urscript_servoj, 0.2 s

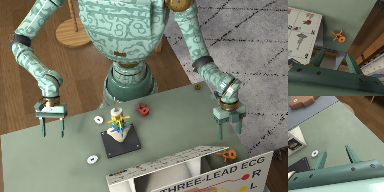R joints 54 36 -61 100 51 -81 -108, 594 -171 145, 63 9 -77, 15 -99 0, 61. L joints 22 24 24 104 59 -127 53, 470 511 158, 36 21 -91, -47 88 1, 68. Torso joints 325. Base. Camera 1144 300 1218, -59 -11 -80, -19 98 0
servoj([0.9480, 0.6345, -1.0638, 1.7486, 0.8855, -1.4050, -1.8824]) # right
rq_move(114) # right
servoj([0.3773, 0.4196, 0.4160, 1.8195, 1.0370, -2.2209, 0.9171]) # left
rq_move(98) # left
set_torso([0.325])
set_base([0.000, 0.000, 0.0000])

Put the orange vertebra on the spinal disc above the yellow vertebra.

servoj([0.5284, 0.3419, 0.4926, 1.6252, 0.9850, -2.3592, 1.2551]) # left
